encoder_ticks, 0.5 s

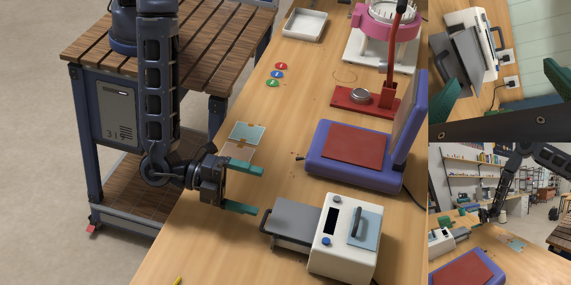R joints -33 52 -4 104 -61 -81 -68, 741 489 105, 0 100 0, 0 0 100, 110. Camera 1588 664 944, -74 -24 -63, -34 94 4
1676,2644,2007,3235,1355,1130,1272,110

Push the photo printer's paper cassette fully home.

1666,2650,2000,3228,1351,1158,1276,110
